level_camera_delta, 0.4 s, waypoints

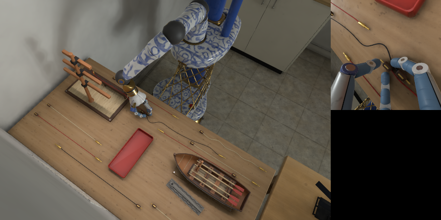R -36 1133 580, 47 82 -33, -68 57 46, 24, tips 0 -20 146, 18 9 146, -18 9 146. Base. Camera 1152, 5 88 47, 100 -6 0

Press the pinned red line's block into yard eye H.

R500506500500500500492t500504500i496499501m503500501 B500500500
